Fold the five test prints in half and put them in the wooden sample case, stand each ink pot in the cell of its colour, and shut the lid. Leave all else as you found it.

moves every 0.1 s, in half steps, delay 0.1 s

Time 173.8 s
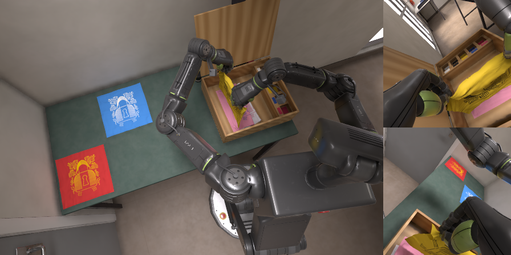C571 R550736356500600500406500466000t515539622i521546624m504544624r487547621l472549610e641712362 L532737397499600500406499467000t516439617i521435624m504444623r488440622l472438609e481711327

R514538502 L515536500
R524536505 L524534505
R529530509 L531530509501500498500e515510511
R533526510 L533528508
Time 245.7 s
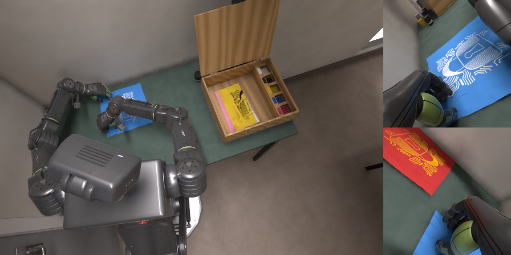C571 R394798353500600500406500466030t515521625i521570625m504561625r488560622l473562610e485737341 L378796394500600501406500466021t515470625i521430626m504440626r487439621l473435610e349735315

Rm500495500r500495500l500494500 Lt500493499i500503499m500506499r500505500l500506500
R502506499m500495500r500495500l500494500 Lt500493499m500505500r500505500l500506500
Rm500494500r500495500l500494500 Lt500493499m500504500r500505500l500506500
Rm500494499r500495500l500494500 Lt500498499i500502499m500504500r500505500l500506500
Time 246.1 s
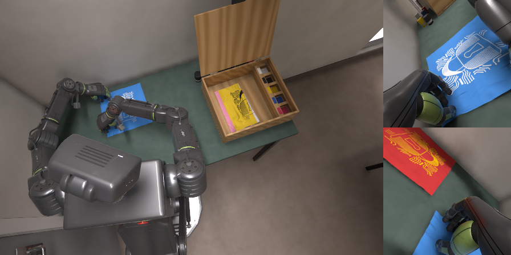C571 R393798353501600500406500466028t515520625i521570625m504556626r488554622l472555610e484737340 L378796394500600500406500466014t515466625i521429626m504447625r487445622l472443610e349735315

Rt501512498i500497499m500497498r500503500l500502500 Lm500505500r500505500l500506499
Rt502526494i500489498m500495497l500506499 L501506496i500502500m500505500r500505500l500505499
Rt504537488i499483496m501493496 Lt501493498i500504499m500500499r500495500l500498500
Rt504538485i499484495m501493496r500501500 Lt502480493i499510498m500503497r500494500l500493500
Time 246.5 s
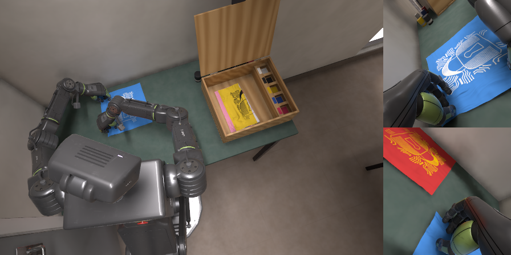C571 R394799353501600500406501466011t515531623i521563624m504551624r488556622l472556609e484737340 L378797394499600500406500466010t515465624i521431625m504452625r487451622l472450609e349735315

Rt503522489i499487495m500492497r500497500l500499500 L497506495t504470487i499515496m501505496l500494500
R504502499t502517492i500489496m500492497r500496500l500497500 L497506495t504472486i499518495m501507496
R504504499 Lt502482490r501500500
R502498499t502517492i500487496m501493498r500497500l501497500 L502498499500500500500t501489494i500513496m500504498r500501500l500501500
